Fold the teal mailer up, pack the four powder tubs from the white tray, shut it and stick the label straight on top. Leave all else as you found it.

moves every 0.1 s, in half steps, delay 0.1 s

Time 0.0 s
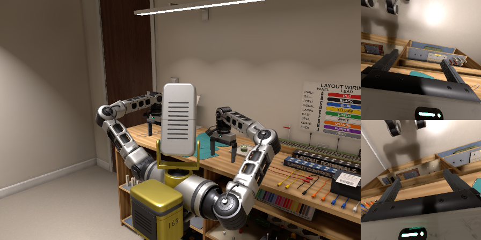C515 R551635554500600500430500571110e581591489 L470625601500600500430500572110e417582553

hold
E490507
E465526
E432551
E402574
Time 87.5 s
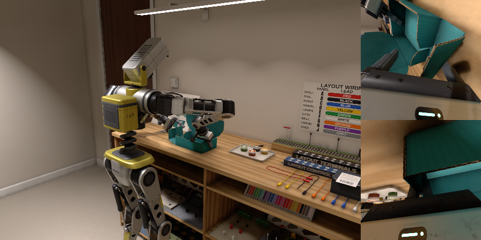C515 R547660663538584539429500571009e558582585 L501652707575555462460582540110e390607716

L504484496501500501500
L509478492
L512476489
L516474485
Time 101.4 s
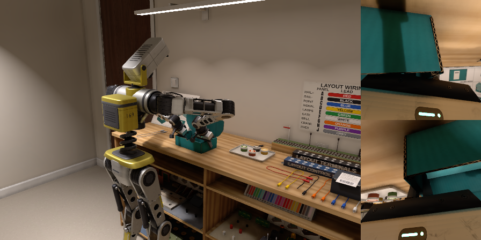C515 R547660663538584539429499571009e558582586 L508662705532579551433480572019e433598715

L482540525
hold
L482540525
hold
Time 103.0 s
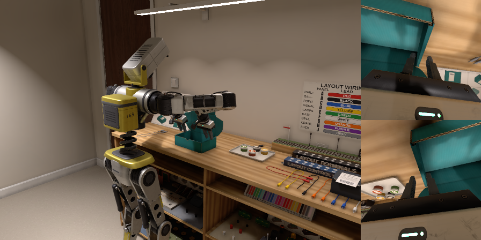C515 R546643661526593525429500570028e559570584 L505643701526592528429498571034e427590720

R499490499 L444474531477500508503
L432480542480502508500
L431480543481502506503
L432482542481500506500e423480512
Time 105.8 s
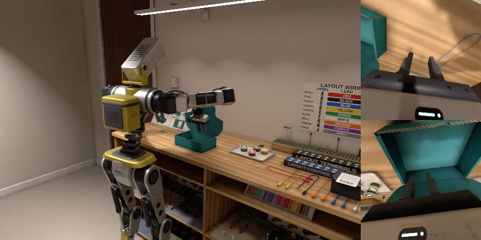C515 R536642676520594528419500559028e560569602 L466635720518598507420510559040e384584718

hold
hold
R524500457492506506517
R549500415486514512532
R562498399484518516500
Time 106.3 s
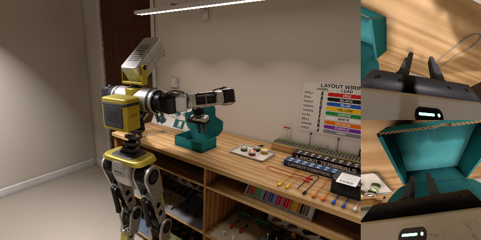C515 R539642670518596523421500562028e562569593 L466636720518598507420510559040e384584718

R565498404483516514538
R579498424487512509500e499496418
R595500444495510503500e496498430
R607498468501508497500e495502455
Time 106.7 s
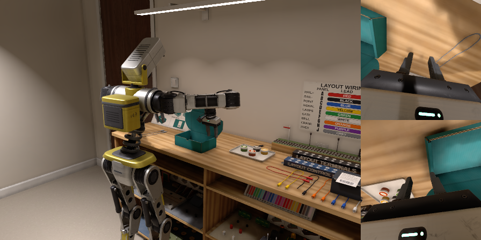C515 R555641652512599513428499570066e562569575 L466636720518598507420510559040e384584718

R613500485504506492500
R616502488506504491500
R615504484507504493500
R612506476504506495500
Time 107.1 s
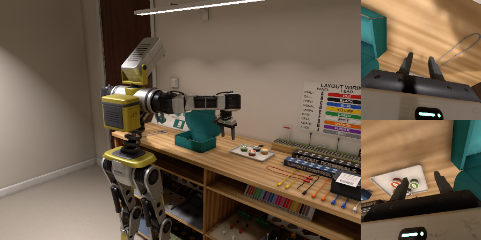C515 R576641648516598515431500572066e562570570 L466635720518598507420510559040e384584718

R609510468501508497500
R606512463502508499500e499504503
R598516462500508500500e502504511
R561520475e502504513
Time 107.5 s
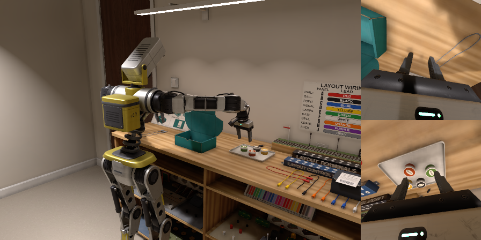C515 R600643642518597516435500576066e562572570 L466635720518598507420510559040e384584718

R522524492
R501514502501500497500
hold
hold
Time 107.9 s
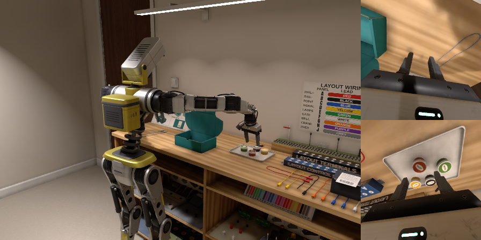C515 R608647639519597515436500577066e562573572 L466635720518598507420510559040e384584718

R500500500
R500506500
R502532499
R506558498
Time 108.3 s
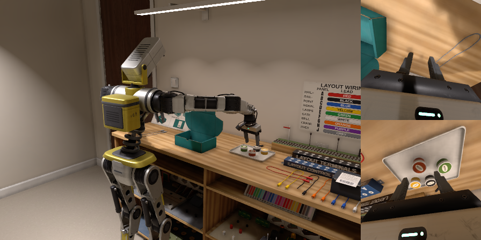C515 R608650639519597516436500577066e562573572 L466635720518598507420510559040e384584718

R504562499
R500548500500502500500
R500532500
R500520500500500500500
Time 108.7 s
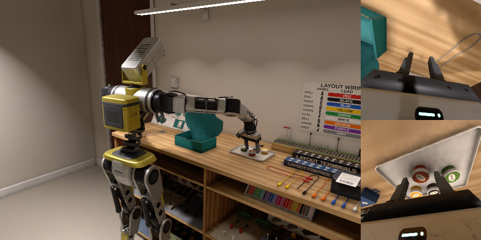C515 R609661639519597515437500578066e562577576 L466635720518598507420510559040e384584718

R500510500
hold
hold
R500498500500500500460
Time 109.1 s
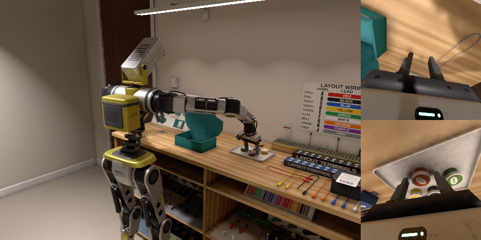C515 R609662639519597515437500578066e562578576 L466635720518598507420510559040e384584718

R500500500500500500460
R500500500500500500460
R500500500500500500490
R500500500500500500490
R500500500500500500490
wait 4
R494454502
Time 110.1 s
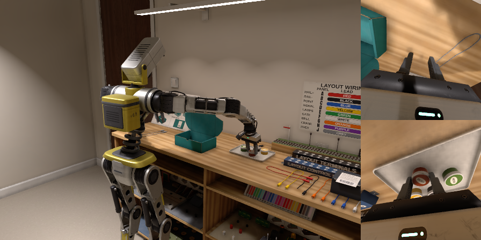C515 R609662639519597515437500578043e562578576 L466635720518598507420510559040e384584718

R481412508
R452412521500496500500e496464473 Le500502500
R422440532500492500500
R406460536498492501500
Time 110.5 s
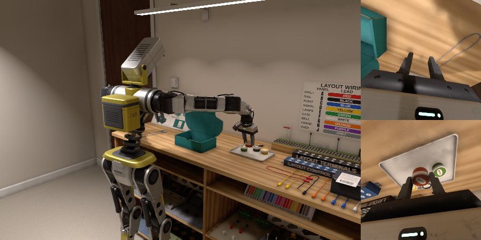C515 R599646643519597516435500576043e562572570 L466635720518598507420510559040e384584718

R396470536498492501500
R391480529498494504500
R388490521495496506500
R387496512493496507500e503492518
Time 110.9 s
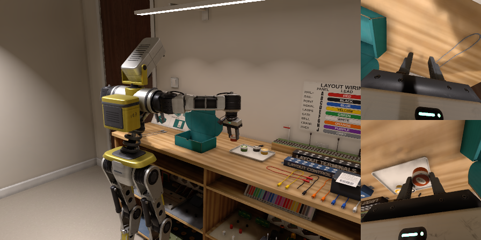C515 R576641649516598515431501573043e562570571 L466635720518598507420510559040e384584718

R386500511494496509500e503486525
R388502517494496509500
R391502529495496506500
R400502549498498501500
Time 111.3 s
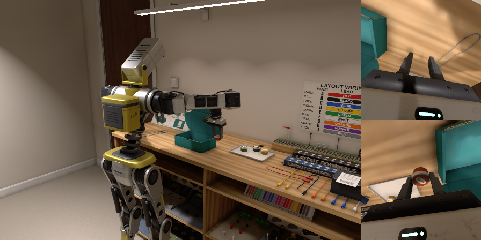C515 R555641652511599511430500571043e562569576 L466635720518598507420510559040e384584718

R409502565503500498500
R416502575505500497500
R419500580505498497500e482494605
R421502579505498497500e473496606
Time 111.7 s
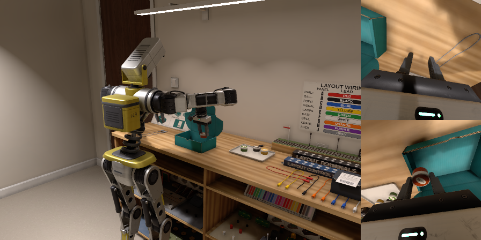C515 R535642666513598513429501571043e562568595 L466635720518598507420510559040e384584718

R421504579507500495500e466498602
R424516577507500495500
R431534569505498497500
R455568543
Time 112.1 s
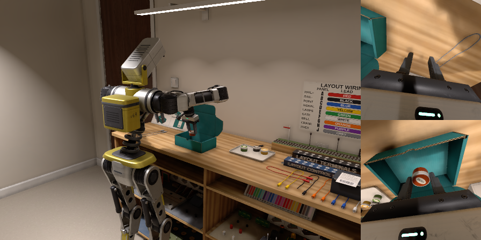C515 R517646684517597516429501570043e552570622 L466635720518598507420510559040e384584718

R481592518
R498578504
R503546501502500499500e493520507
R502522499
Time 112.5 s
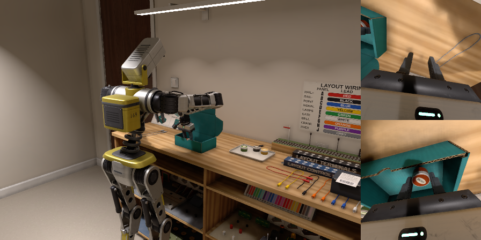C515 R514660687517597517429500570043e549579626 L466635720518598507420510559040e384584718

R501514497
hold
hold
R501502502500500500515
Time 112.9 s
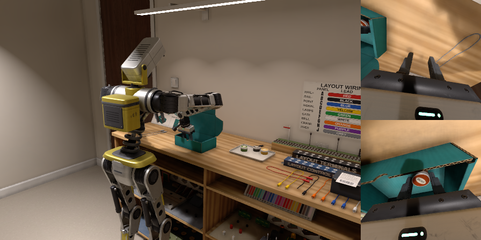C515 R514662686517597517429500570043e548580627 L466635720518598507420510559040e384584718

hold
hold
hold
R501490497
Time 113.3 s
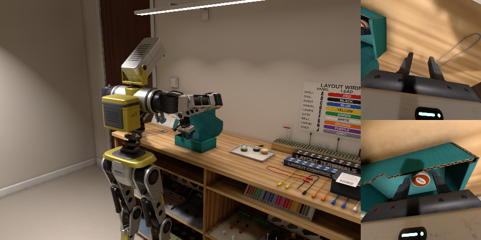C515 R514663687517597517429500570058e548580627 L466635720518598507420510559040e384584718

R502450499
R508408494
R528406471497500502500
R555430445495500503503e540452428
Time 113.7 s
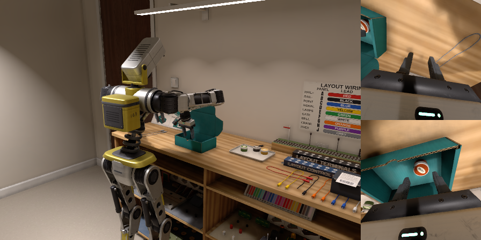C515 R516649685517597518429500570058e550575625 L466635720518598507420510559040e384584718

R574462427496500505500e547468402
R583484416495500506503e542486391
R586496414493500505500e534496387
R586498417493500505500
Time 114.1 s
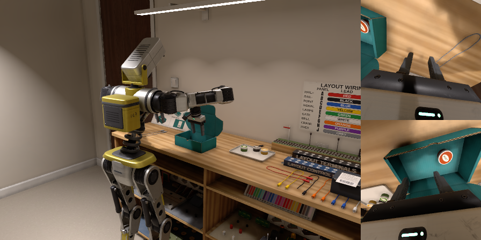C515 R534642667513598514428500570064e561568599 L466636720518598507420510559040e384584718

R588498420493500505500
R594498425495500503500
R604498443499500498500
R613498463502500496500e496504437
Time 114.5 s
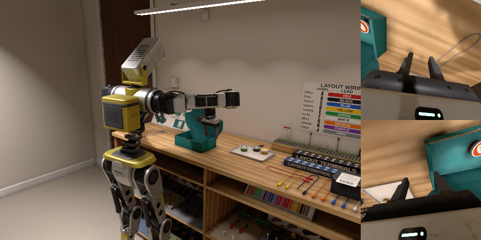C515 R554641652511599512428500570064e562569577 L466635720518598507420510559040e384584718

R618498481505500494500e495498457
R622500494507498493500
R621504506507498493500
R620508519505498494500
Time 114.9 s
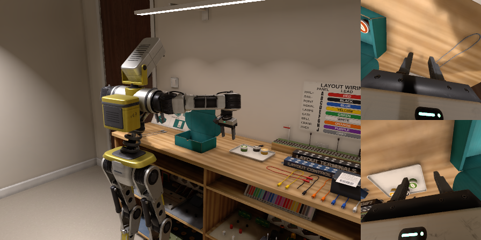C515 R580641650515598516428499569064e562570572 L466635720518598507420510559040e384584718

R614514535502498496500
R601520544501496497500
R560524534
R519524514
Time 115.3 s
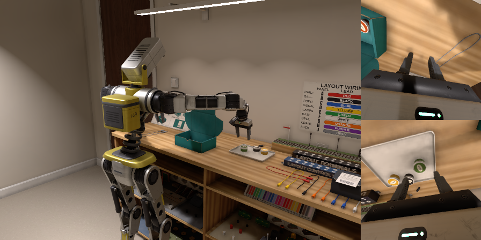C515 R601646657516597517426500567064e563573584 L466636720518598507420510559040e384584718

R499514503
R498506501
hold
hold
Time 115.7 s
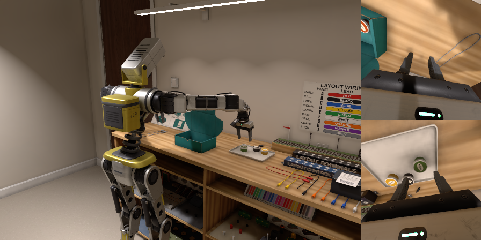C515 R601647657516597518426500567064e563574585 L466635720518598507420510559040e384584718

R498530501e501504512
R498560501
R500564500
R502550499
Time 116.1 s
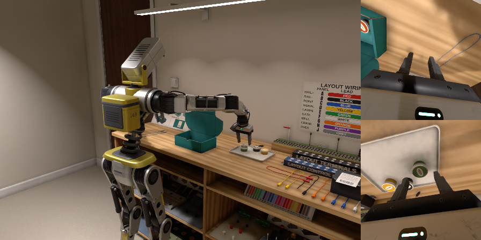C515 R601657657516597518426500567064e563577587 L466635720518598507420510559040e384584718

R500532500
R498520501
R500508500
hold
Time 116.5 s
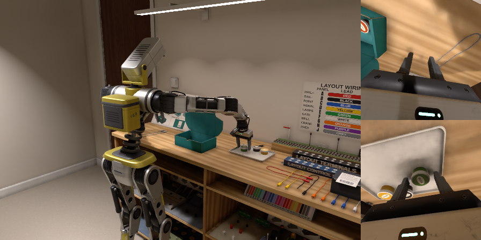C515 R601662657516597518426500567064e562579589 L466635720518598507420510559040e384584718

hold
R500500500500500500460
R500500500500500500460
R500500500500500500460
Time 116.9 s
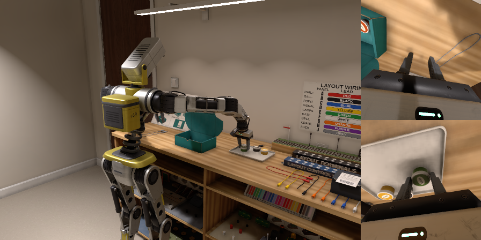C515 R601662657516597518426500567043e562579589 L466635720518598507420510559040e384584718

R500500500500500500490
R500500500500500500490
R500500500500500500490
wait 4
R496456498
R485414493
R459408480500502500500
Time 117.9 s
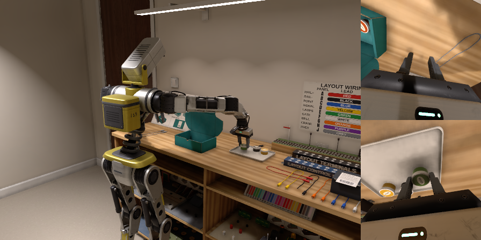C515 R599653657516597518426500567043e563575585 L466635720518598507420510559040e384584718

R431432467e496464435
R411456466498504501500
R400472472498504504500
R394486483495502506500
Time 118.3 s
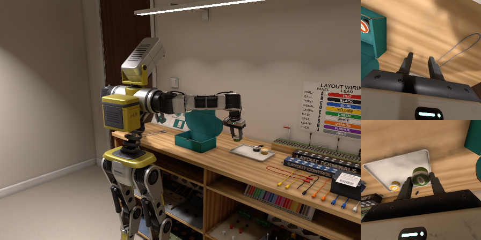C515 R582642650517597517428500569043e562570572 L466635720518598507420510559040e384584718

R390494496493500507500
R387500505491500508500
R387502512493502507500e504490534
R393502525e505486553
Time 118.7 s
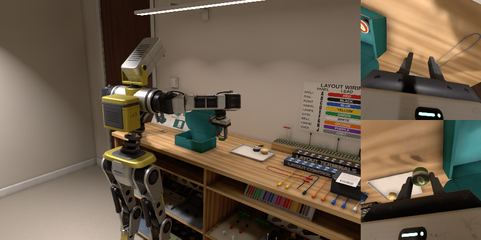C515 R558641651512599512428500570043e562569575 L466635720518598507420510559040e384584718

R401502544
R410504560503500498500
R418506571507500493500
R426518573508500494500
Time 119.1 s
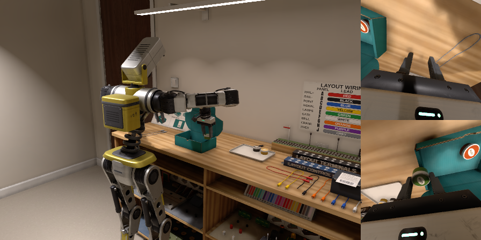C515 R539642662515598514429501570043e562568593 L466636720518598507420510559040e384584718

R435538564508500494500e480514594
R458568541
R483588517
R498576504
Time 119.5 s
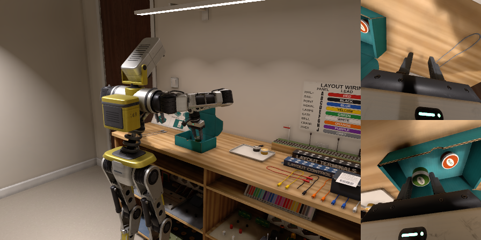C515 R529655672517597517429500570043e558574608 L466635720518598507420510559040e384584718

R502546499
R502522499
R502512499
R500506500
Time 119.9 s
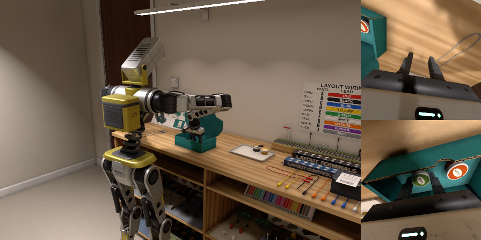C515 R529662672517597517429500570043e558578609 L466635720518598507420510559040e384584718

R500502500
hold
hold
R500502500500500500515
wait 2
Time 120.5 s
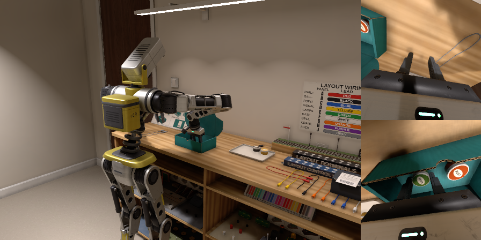C515 R529662672517597517429500570058e558579609 L466635720518598507420510559040e384584718

hold
R500474500
R502426499e508454487
R516402484498502501500
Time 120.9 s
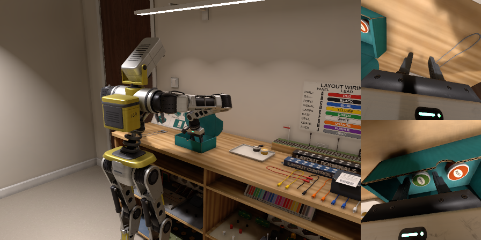C515 R529658672517597517429500570058e559574608 L466635720518598507420510559040e384584718

R539414461495504503503
R562444438495506506506
R577470425493508507500
R587488425493512507500
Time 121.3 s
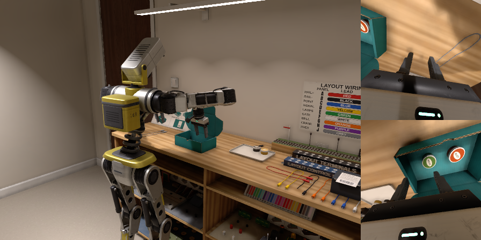C515 R539642662515598514431500572064e562568590 L466635720518598507420510559040e384584718

R595496437495516506500e501498417
R605498454498522501500
R613498473501530494500
R617500487503534491503
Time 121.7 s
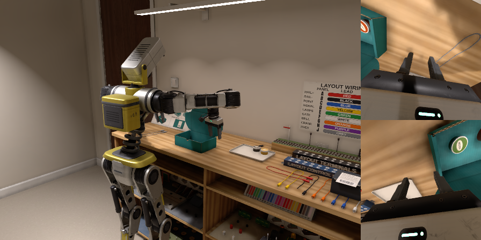C515 R557641651513599510440499580064e562568577 L466635720518598507420510559040e384584718

R619500496505534489500
R611502499503536491500
R593502504503536493500
R577504510502536496503e502496535
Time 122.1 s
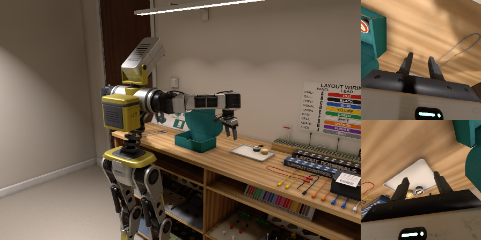C515 R584641649522597508465500594064e562570577 L466635720518598507420510559040e384584718

R572504513502536499500
R571504514499536498500
R568506514499538498500
R566506515502538499500
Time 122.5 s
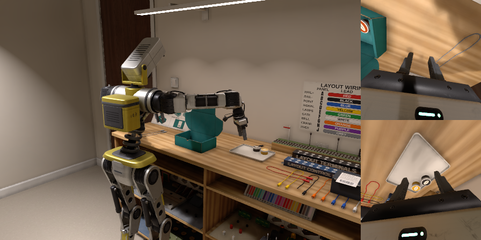C515 R600643652524597501492500600067e563570587 L466635720518598507420510559040e384584718

R568506514502536499500
R566506515500534500500
R561506514499532498500
R552508512499528498500
